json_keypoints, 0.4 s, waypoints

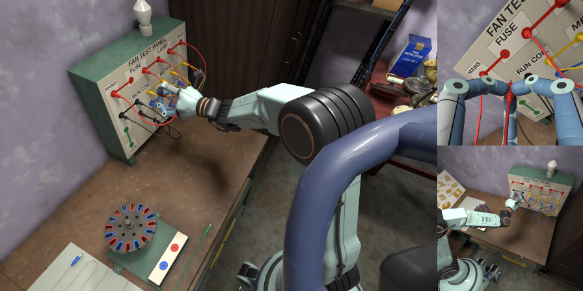R 566 -229 356, 100 1 -10, -9 -28 -96, 6, tips 0 -11 131, 9 5 132, -10 6 132. Base. Camera 140 236 852, 26 -58 -77, -88 -46 5
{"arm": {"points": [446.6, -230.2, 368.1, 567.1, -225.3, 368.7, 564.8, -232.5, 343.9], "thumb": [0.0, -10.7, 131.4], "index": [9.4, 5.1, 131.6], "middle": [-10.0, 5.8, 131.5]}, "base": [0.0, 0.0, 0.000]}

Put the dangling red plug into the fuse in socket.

{"arm": {"points": [521.1, -240.8, 367.0, 640.5, -227.6, 374.5, 640.8, -234.4, 355.7], "thumb": [0.0, -3.7, 127.4], "index": [-0.6, 0.1, 124.6], "middle": [0.0, -0.2, 124.5]}, "base": [0.2, 0.0, 0.000]}
